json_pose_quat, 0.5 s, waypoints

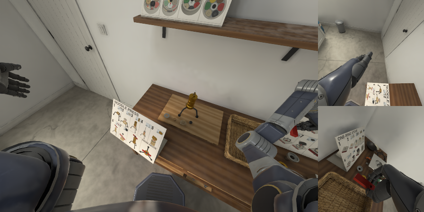R 443 -636 324, 0 0 -100, -36 -93 0, 15, tips 14 31 123, 23 62 125, 6 61 124, -10 43 56, -22 42 51. L 366 458 563, 61 -37 -70, -10 -91 40, 28, tips 60 -102 74, 26 -140 101, 5 -150 106, -17 -141 102, -39 -119 90. Base. Head 7 52. Camera 108 9 803, 62 7 -78, 12 -99 0
{"right": {"position": [0.443, -0.636, 0.324], "rotation": [0.000, 0.983, -0.185, 0.001], "gripper": 0.015, "thumb": [0.014, 0.031, 0.123], "index": [0.023, 0.062, 0.125], "middle": [0.006, 0.061, 0.124], "ring": [-0.010, 0.043, 0.056], "little": [-0.022, 0.042, 0.051]}, "left": {"position": [0.366, 0.458, 0.563], "rotation": [0.209, 0.922, 0.019, 0.326], "gripper": 0.028, "thumb": [0.060, -0.102, 0.074], "index": [0.026, -0.140, 0.101], "middle": [0.005, -0.150, 0.106], "ring": [-0.017, -0.141, 0.102], "little": [-0.039, -0.119, 0.090]}, "base": [0.000, 0.000, 0.000], "head": [0.120, 0.900]}

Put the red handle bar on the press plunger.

{"right": {"rotation": [0.000, 0.982, -0.187, 0.002], "gripper": 0.001, "thumb": [0.016, 0.047, 0.119], "index": [0.022, 0.053, 0.122], "middle": [0.006, 0.054, 0.121], "ring": [-0.010, 0.044, 0.056]}, "left": {"position": [0.366, 0.459, 0.563], "rotation": [0.210, 0.922, 0.019, 0.325], "gripper": 0.000, "thumb": [0.033, -0.079, 0.095], "index": [0.029, -0.110, 0.121], "middle": [0.005, -0.040, 0.065], "ring": [-0.010, -0.036, 0.063], "little": [-0.022, -0.037, 0.058]}}
